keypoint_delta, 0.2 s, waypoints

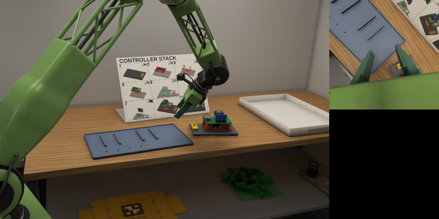R 63 469 1306, -51 79 34, 18 -28 94, 56. Base. Camera 1402, 1 33 94, 100 -2 0

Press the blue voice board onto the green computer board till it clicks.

R462502471493488540546500522 B500500500
